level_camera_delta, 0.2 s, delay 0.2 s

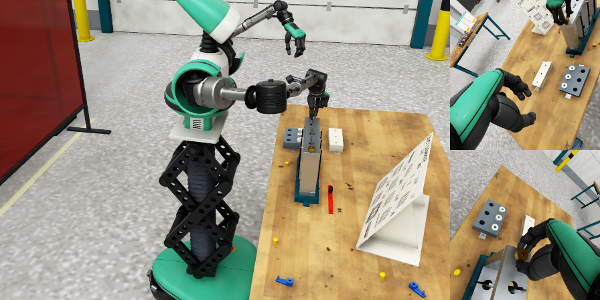R 354 787 1713, 0 100 0, 35 0 94, 17, tips 14 30 124, 24 62 125, 6 63 125, -10 41 57, -21 40 52. L 315 655 2100, -1 100 -1, -70 0 72, 29, tips 15 -25 125, 24 -68 125, 7 -69 125, -10 -40 66, -22 -39 60. Base. Camera 1012, 0 49 87, 100 0 0

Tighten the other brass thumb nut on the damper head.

R500502501499573499485t503513497i499496499m500494498r499502499l500501499 L501500501500500500501t499501500i500499500m500500500r500500500l500500499 B500500500
